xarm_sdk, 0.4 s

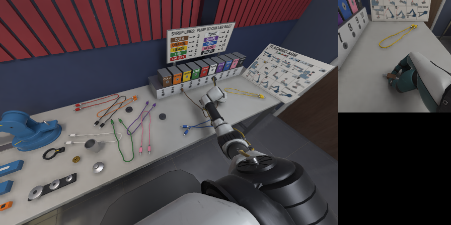R 513 -647 15, 54 -19 -82, -32 -95 0, 1, tips 15 35 124, 16 58 125, 7 44 66, -10 41 58, -21 40 53. Base. Head -25 48. Camera 79 -39 600, 58 -28 -76, -42 -91 1
arm.set_servo_cartesian([513.1, -646.5, 15.0, 179.7, -35.0, -18.4])
arm.set_gripper_position(11)
arm.move_thumb(15.5, 34.6, 123.8)
arm.move_index(15.9, 57.9, 125.0)
arm.move_middle(6.7, 43.9, 65.9)
arm.move_ring(-9.9, 40.9, 57.9)
arm.move_little(-21.4, 40.1, 52.8)
base.move(0.0, 0.0, 0.0)
head.move(-25.0, 48.0)

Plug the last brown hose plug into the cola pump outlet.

arm.set_servo_cartesian([526.4, -621.5, 71.0, 177.8, -34.3, -17.8])
arm.set_gripper_position(5)
arm.move_thumb(19.3, 66.1, 108.4)
arm.move_index(22.7, 26.9, 108.5)
arm.move_middle(6.7, 43.8, 63.5)
arm.move_ring(-9.8, 42.0, 56.1)
arm.move_little(-21.4, 41.0, 51.2)
base.move(0.0, -0.1, 0.0)
